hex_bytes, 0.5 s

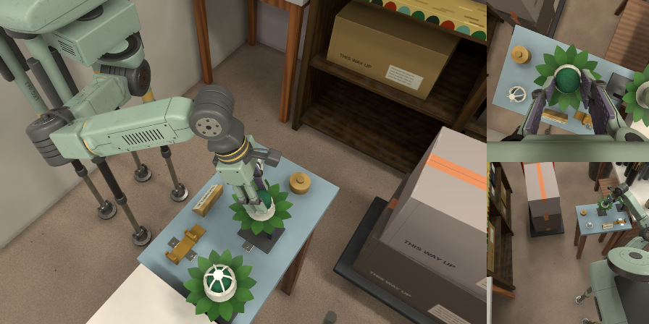R 26 660 393, 33 94 -9, -26 0 -96, 44. Base. Camera 1669, -1 81 59, 100 1 0

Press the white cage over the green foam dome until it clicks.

8197ED7AC7EC7F580A844800800800
